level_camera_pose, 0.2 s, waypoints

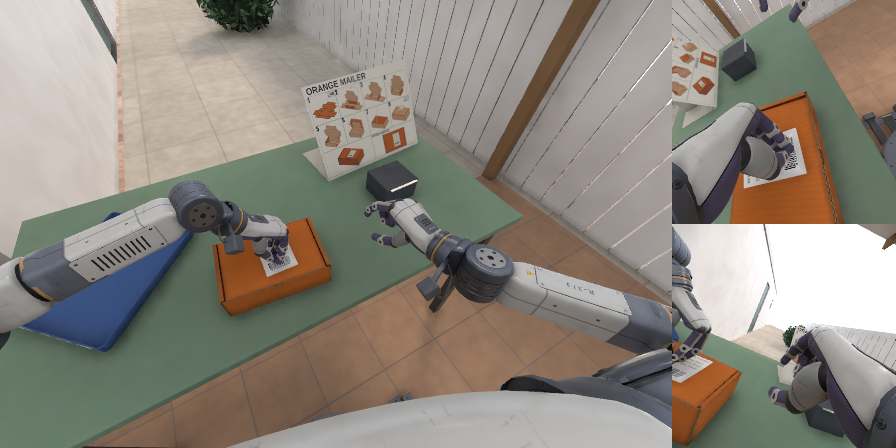R 78 440 364, -57 68 46, -30 -69 66, 22, tips 15 21 124, 15 73 125, 7 44 75, -10 40 65, -22 39 59. L -135 525 332, 3 99 -16, -80 -7 -60, 0, tips 11 -45 120, 18 -49 125, 3 -50 125, -13 -50 121, -27 -53 109. Base. Head -13 50. Camera 1411, 0 77 64, 100 0 0
R520610341443568546470431566022t500500500i500500500m500500500r500500500l500500500 L466631333503599484420493440000t500500500i500500500m500500500r500500500l500500500 B500500500 E500500

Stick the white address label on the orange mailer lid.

Rl500500499 Lt502508503i504498501m500499501
